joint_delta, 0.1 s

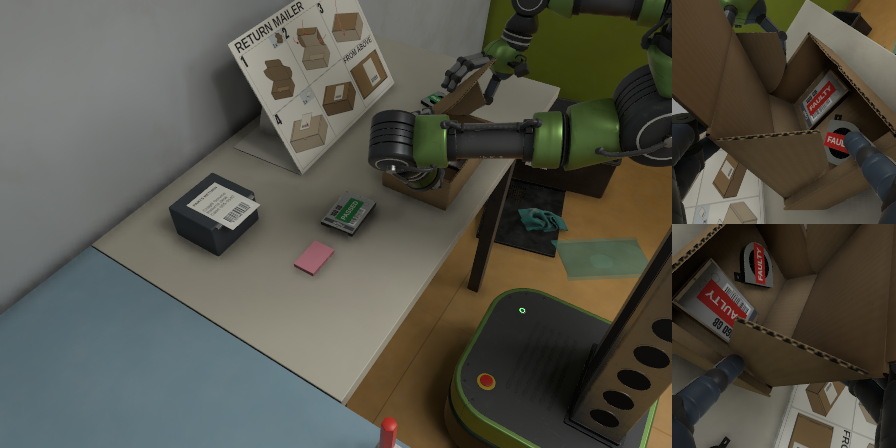R joints -8 -16 102 16 -79 -49, 413 -50 120, 42 72 -55, 38 41 83, 66, tips 0 -41 145, 12 43 146, -12 42 147. L joints 21 -9 91 29 -102 -82, 384 143 132, 23 -91 -34, -48 20 -85, 98, tips 0 58 146, 12 -58 146, -12 -57 147. Torso joints 811. Base. Camera 74 902 758, 40 -57 -72, -83 -55 -3

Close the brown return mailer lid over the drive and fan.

R503504483508512495503t500496500i500498500m500500500 L502500490502511492523t500522493i500500500m500500500 T499 B500500500
